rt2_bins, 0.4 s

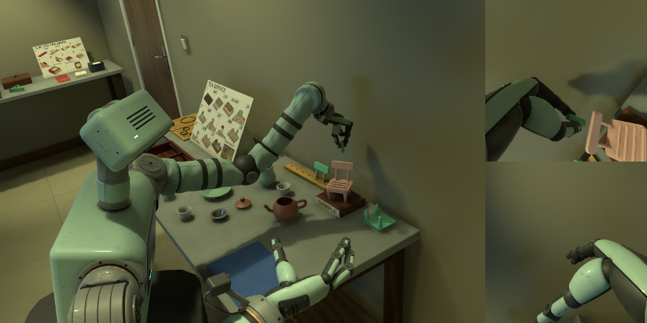R 425 -302 412, 30 94 17, 95 -30 -4, 81, tips 13 -10 103, 18 89 104, 3 90 105. L 690 407 210, 0 0 -100, -97 -25 0, 2, tips 13 -26 104, 14 -45 106, 5 -37 56. Base. Camera 334 -787 802, 3 89 -45, 99 -10 -14

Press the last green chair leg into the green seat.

0 128 128 128 128 128 128 0 128 128 128 128 128 128 128 128 128 158 60 125 128 129 117 254 128 128 128 128 128 128 128 128 128 128 128 128
